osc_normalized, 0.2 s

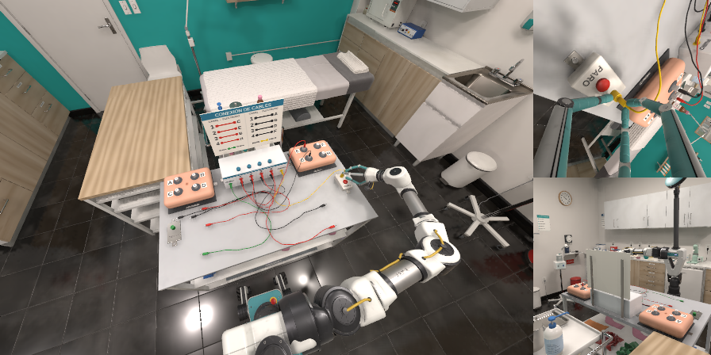R 600 -658 76, 64 28 -71, 67 24 70, 24, tips 0 -26 199, 9 11 201, -8 12 201. Base. Camera 138 -28 976, 53 -15 -84, -27 -96 0

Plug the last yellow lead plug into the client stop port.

[0.002, 0.000, 0.002, 0.000, 0.000, 0.000, 0.90, 0.000, 0.000, 0.000, 0.012, 0.007, 0.004, -0.014, 0.007, 0.002, 0.000, 0.000, 0.000]
